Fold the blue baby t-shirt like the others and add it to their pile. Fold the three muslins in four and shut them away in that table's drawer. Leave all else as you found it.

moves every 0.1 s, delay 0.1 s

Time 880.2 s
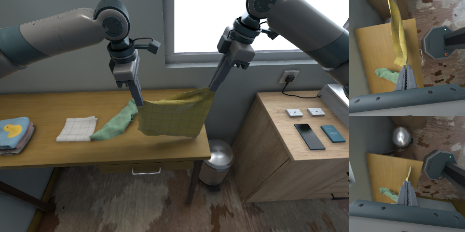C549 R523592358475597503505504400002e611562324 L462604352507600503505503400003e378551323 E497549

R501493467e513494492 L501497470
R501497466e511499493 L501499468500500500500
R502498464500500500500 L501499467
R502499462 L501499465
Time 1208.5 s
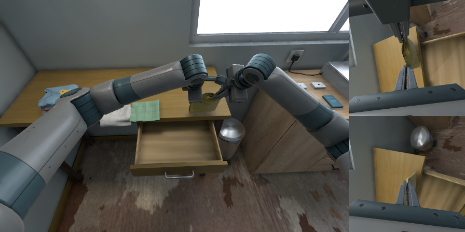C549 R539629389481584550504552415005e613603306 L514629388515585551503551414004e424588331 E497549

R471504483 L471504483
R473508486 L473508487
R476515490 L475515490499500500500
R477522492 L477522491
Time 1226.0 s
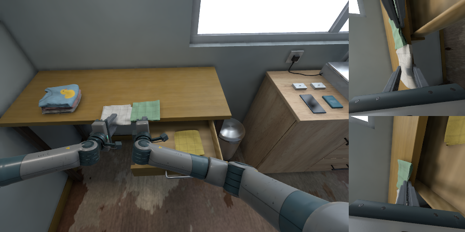C549 R455662385487540591502592460003e546638300 L419662384504540591502591459040e351603279 E497549

L501492494500500501495
L501493495
L502494496
hold
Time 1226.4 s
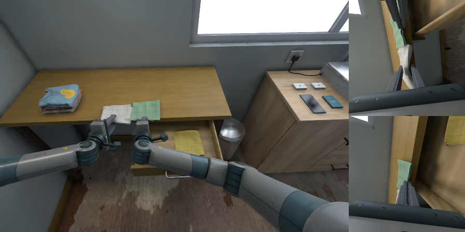C549 R455662385487540591502592460003e546638300 L419660383504541591501591459028e350602278 E497549

L501497499
hold
hold
hold
L501500499500500500495
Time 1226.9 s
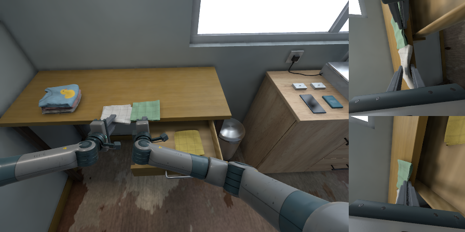C549 R455662385487540591502592460003e546638300 L419659382504541591501591459028e350601278 E497549

L501501499500500500489
L501502499
L501502500500500500493
L501502500
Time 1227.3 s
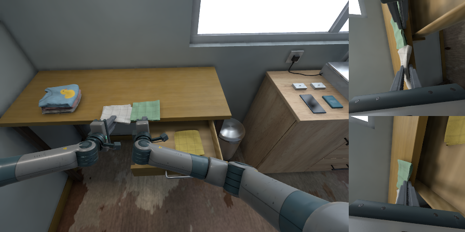C549 R455662385487540591502592460003e546638300 L419660382504541591501591459017e350602278 E497549

L501502499501500500494
L501503498501500500495
L501504497
hold
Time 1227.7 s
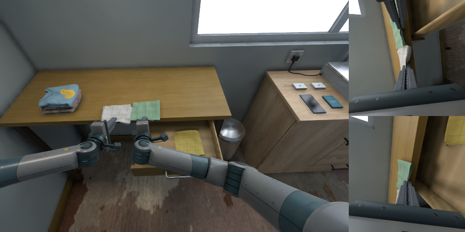C549 R455662385487540591502592460003e546638300 L419661382504540592501592460003e350603278 E497549

hold
hold
R500493500497500500500 L501493500496500500500
R500487501493500500500 L501487501492500500500e495481512
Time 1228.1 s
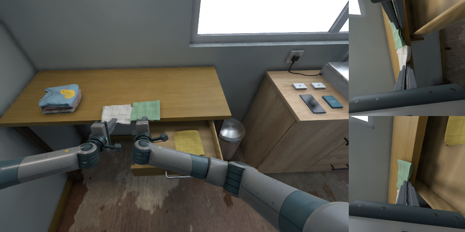C549 R455662385487540591502592460003e546638300 L419662382504540592501592460004e350603278 E497549

R501479503488500500500 L500479503488500499500e494470518
R501475503484500499500 L501474504484500499500
R501471506483500499500 L501471506482500499500
R500470507482500499500 L501470507482500500500
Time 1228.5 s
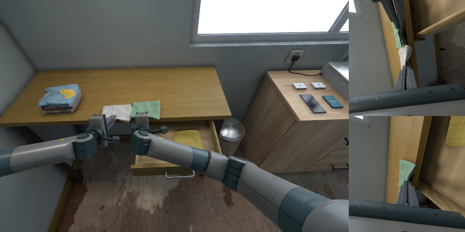C549 R455656386488550586502586450003e545635304 L419656383505550586502586450004e348595282 E497549

R499470508482500499500 L501471508482500499500
R500471509482500499500 L501471509481500499500
R500472510482500499500 L501472510481500499500
R500474509482500499500 L501473510482500499500
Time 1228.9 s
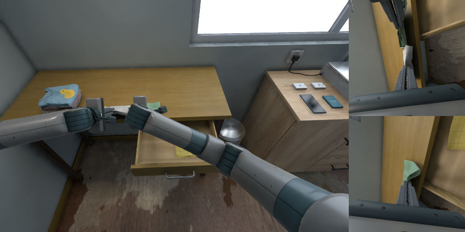C549 R455646389488567573504574433003e539627312 L419647386505567574503574432004e348581290 E497549

R500477508484500500500 L501477508484500499500
R500481506487500500500 L502481506487500499500
R501487503492500500500 L502488503491500500500
hold
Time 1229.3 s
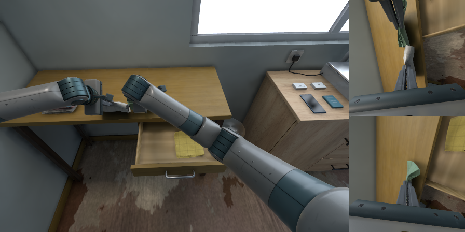C549 R455639392489580559504559420003e534617319 L419639389506580559504559419004e350571296 E497549

L501497499
hold
hold
hold
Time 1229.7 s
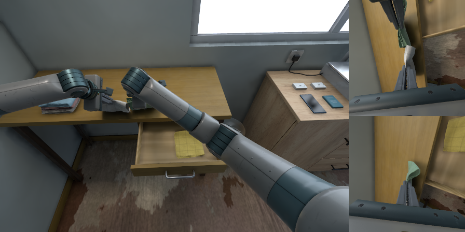C549 R455637393489582556504557418003e533615320 L419638390505583556503556417004e351569298 E497549

hold
hold
R501499499
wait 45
R503493499498500500500 L503492499499500500500
R505486499496501500500 L505486499497500500500
R509480500494501500500 L509479499495500500500
R513478499493500500500 L513478499493500500500
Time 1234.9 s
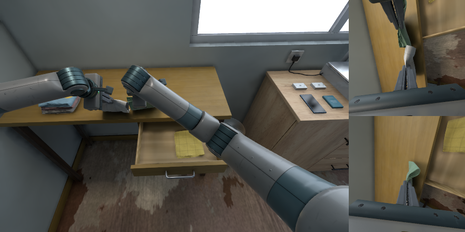C549 R455636393489583555504555417003e533614321 L420636390506583555504555416004e351568299 E497549

R519481498494500499500 L520481498494500500500
R526486497 L526486497495500500500
R533490494498500500500 L533491494e519496520
R538493491498500500500 L538493491e520497520
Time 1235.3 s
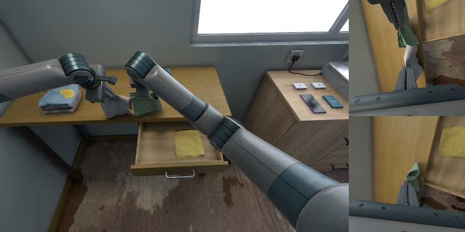C549 R461630392490587549504550413003e534611324 L425630390506587549504549413004e355565304 E497549

R541495489 L542495489499500500500e522498521
R542497488 L543497487
R541499486 L541499486
R540501485499500500500 L540501485
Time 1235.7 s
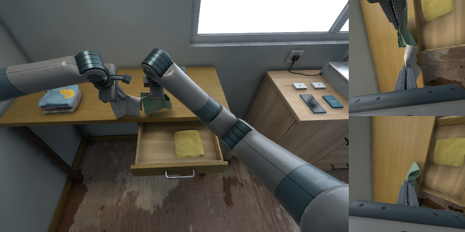C549 R474628389489587548504548413003e545614323 L438628387506588548504548412004e362564310 E497549

R539502483 L539502483
R539505482 L538504482
R538507481 L537507481
R536508482e538507490 L536509482
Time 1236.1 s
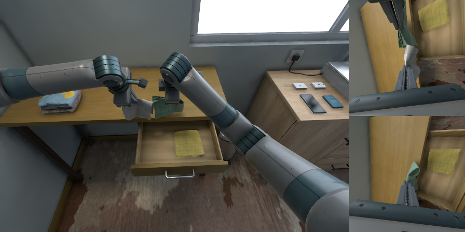C549 R487629384489587547504548412003e556618320 L451629381506588548504547412004e369565316 E497549

R534510484e541502492 L534511483
R532513486e540502490 L532513486
R530520487 L530519487
R528526488 L528525489
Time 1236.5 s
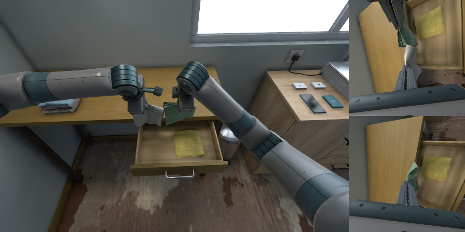C549 R499632379489587547504548412003e569620316 L463633376506588548504547412004e377569321 E497549

R523531491 L523531491
R518533495 L517532495
R511531499 L511532498e511518501
R506528502 L506528502
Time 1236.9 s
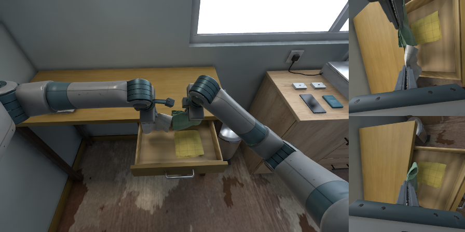C549 R507643376489588547504548412003e579625309 L471643373506588547504547412004e384576323 E497549

R503523504 L503523504
R501518504 L501518504
R500511502 L500511502
R500505501
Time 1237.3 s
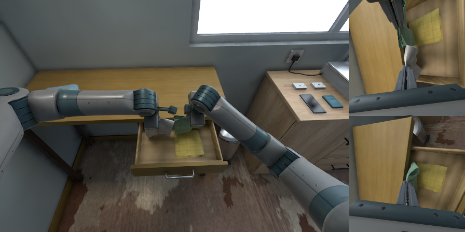C549 R508652377490588547504547412003e581628306 L473652374506588547504547412004e387581323 E497549

hold
hold
hold
hold
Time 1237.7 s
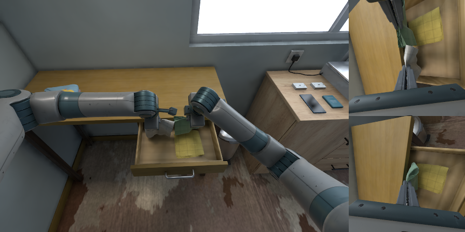C549 R509653378489588547504548412003e582628305 L473654375506588547504547412004e387582323 E497549

hold
R499498499 L499499500
hold
hold
R499499499 L499499499
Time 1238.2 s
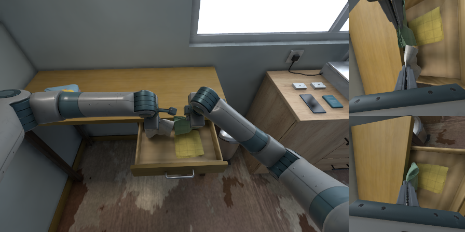C549 R508653378489588547504548412003e581628305 L472654375506588547504547412004e387582323 E497549

hold
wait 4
R500500502 L500500502
R500502506 L500502506
R500505511 L500505511
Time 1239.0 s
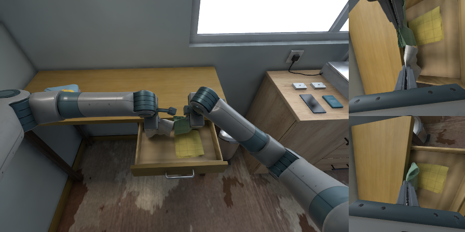C549 R508653378489588547504548412003e581628305 L472654375506588548504547412004e387582323 E497549

R499508513 L499508513
R499510510 L499511509
R500512503 L500512503
R501510494 L501511494
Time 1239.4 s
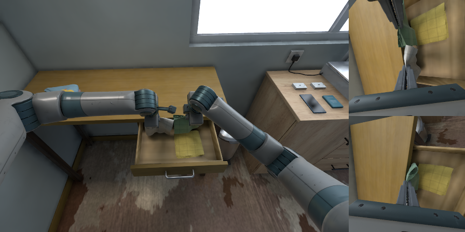C549 R508656382490588547504547412003e580628306 L472656379506588547504547412004e388583323 E497549

R502508486 L501508487
R501506482 L501505481
R501505480 L500505479
R501506480 L501506480
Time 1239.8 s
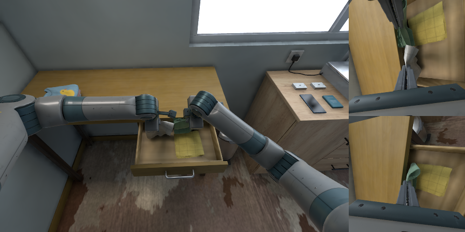C549 R508659379489588547504548412003e582630303 L472660376506588548504547412004e388586322 E497549

R501507481 L501508482
R501508484 L501507485
R500507488 L500506488
L500504492
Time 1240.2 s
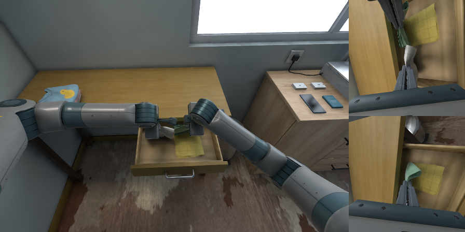C549 R508662373489588547504548412003e583632299 L473662370506588548504548412004e387588321 E497549

R500502496
hold
hold
hold
hold
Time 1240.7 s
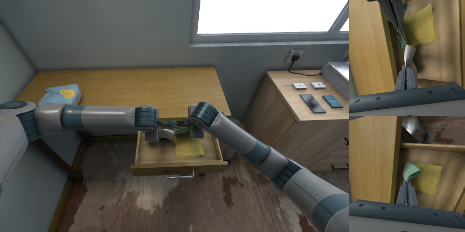C549 R508663371489588547504548412003e584633298 L472664368506588548504547412004e387589320 E497549

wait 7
R499500496 L500501496
R498502494 L499502493
R497505490501500500500 L498505488
R497506488 L497506486501500500500e496503497
R497507487502500500500 L497508484
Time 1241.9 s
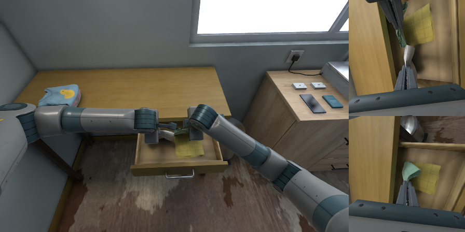C549 R508664369489587547504548412003e584634297 L472665366506588548504547412004e386590319 E497549

R497508487 L497509484501500500500
R497509487 L497510485501500500500
R497508488501500500500 L497510485501500500500
R497509488 L497510486501500500500
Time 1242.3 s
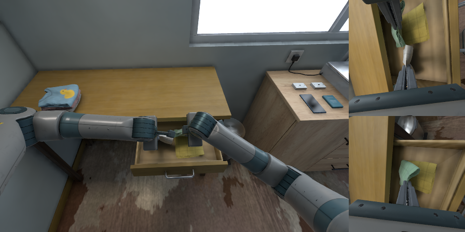C549 R507667365490587549504549413003e584636294 L471668361506587549504549413004e385592318 E497549

R497509488501500500500 L497510486501500500500
R497508490 L498510488501500500500
R497506491501500500500 L498508490501500500500
L499505494
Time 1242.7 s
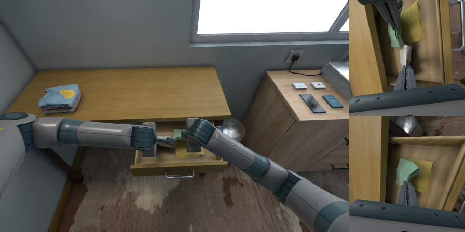C549 R506670362490586550504550414003e584638291 L470672357506587550504550413004e384596316 E497549

hold
R500500499
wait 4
R498499498 L498499498
R496499498 L495500497
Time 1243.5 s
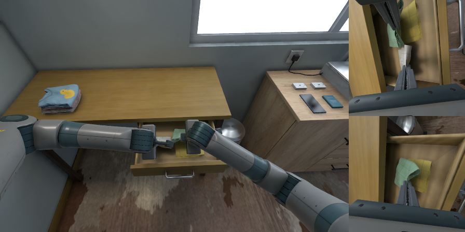C549 R505671361490586550504551414003e584639290 L470673356506586550504550413004e383597315 E497549

R494500497 L493501495499500500500
R493501496 L493502493
R494502495 L494505492498500500500
R496503494499500500500 L496508492498500500500
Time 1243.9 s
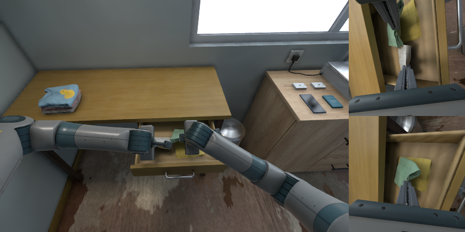C549 R504672360490586550504551414003e583639290 L468673355506587549504549413004e382597314 E497549

R498504494 L499510492498500500500
R500505494 L501510493
R503505495499500500500 L505508494499500500500
R507504496 L509507494498500500500
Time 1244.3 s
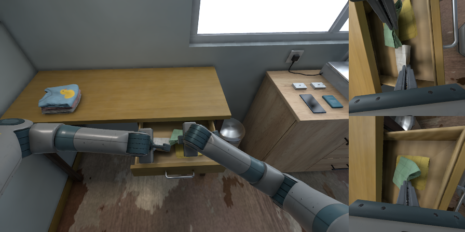C549 R503673359490586549504550413003e582640289 L467677353506588548504547412004e381599313 E497549

R509504496 L511507495
R511503497 L512508495
R511503497 L511508496499500500500
R510503498499500500500 L510508496499500500500
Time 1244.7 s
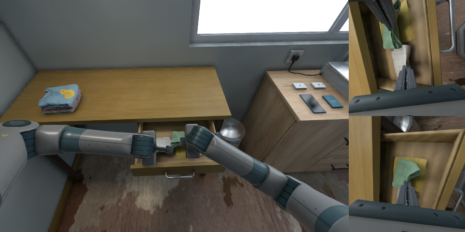C549 R505675358490587549504549413003e585640288 L471680351506589546504546411004e384601313 E497549

R509503498 L509509496498500500500
R509503498498500500500 L509509496
R508503497 L508510496
R507503497 L507509496499500500500
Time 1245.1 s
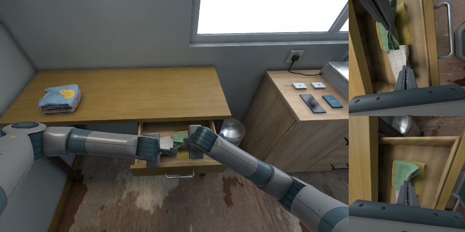C549 R509676357490587548504548412003e588640286 L474683350506589544504544410004e387603314 E497549

R506502497 L505508496
R505502497 L503506497499500500500e504500502
hold
L501501499
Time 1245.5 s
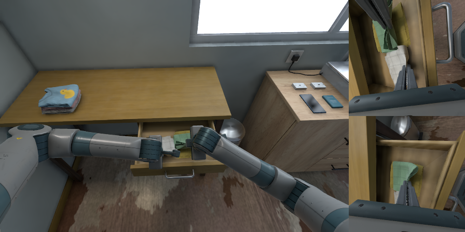C549 R511677357490588547504547412003e590639285 L476686349506590543504543410004e390605314 E497549

hold
hold
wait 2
R499501498 L499500499
R498503498 L497500499
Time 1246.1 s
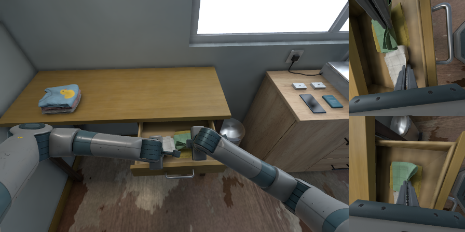C549 R511678356490588547504547412003e590640285 L476686349506590543504543410004e390605314 E497549

R497506497 L496500499
R497508497 L495500499
R496509497 L495500499
R496509497 L495500499
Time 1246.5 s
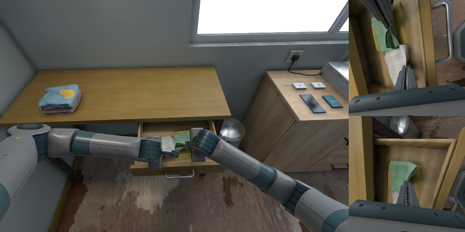C549 R510680356490588547504547412003e589640284 L475686349506590543504543410004e389605314 E497549

R496508496 L495500499
R496508496 L495501498
R496507497 L496501498
R497506497 L496501498
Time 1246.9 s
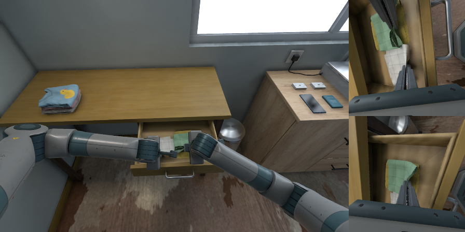C549 R509683355490588547504547412003e588641283 L473687349506590543504543410004e387604313 E497549

R498504498
R499502498
hold
hold
hold
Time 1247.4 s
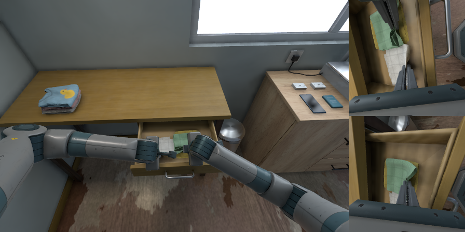C549 R508685354490588547504548412003e588642282 L472687349506590543504543410004e387604313 E497549

hold
R500499501500500500511 L500500502500500500509
R500499503500500500521 L500499504500500500518
R500497504 L500498504
R500496502 L500497503
